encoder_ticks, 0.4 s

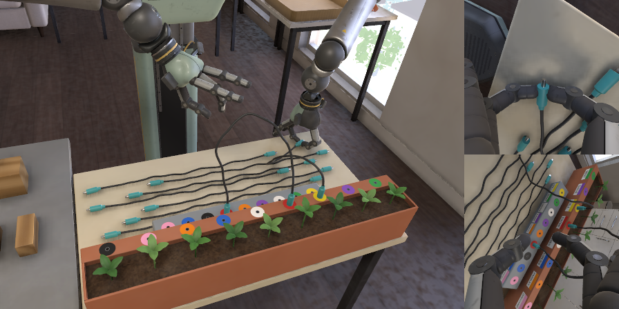R joints 96 49 -95 129 -49 -12 122, 496 -32 249, 34 55 -77, 59 51 63, 27, tips 0 -24 145, 23 103 129, 0 21 147, -23 99 132. L joints 78 58 -108 113 -67 -17 -16, 408 300 2, -1 1 -100, 93 36 0, 7, tips 0 14 128, 23 -88 140, 0 -10 129, -23 -87 140. Torso joints 747. Base. Camera 1162 -278 711, -70 32 -64, 36 93 7
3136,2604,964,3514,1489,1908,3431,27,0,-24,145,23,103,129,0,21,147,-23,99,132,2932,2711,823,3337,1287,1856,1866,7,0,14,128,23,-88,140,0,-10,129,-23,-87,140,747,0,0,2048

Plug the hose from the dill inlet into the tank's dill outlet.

3070,2592,983,3548,1555,1821,3599,28,0,-24,144,23,103,129,0,22,147,-23,103,129,2951,2799,845,3471,1349,1748,1795,0,0,-2,117,23,-89,140,0,16,110,-23,-78,145,747,0,0,2048
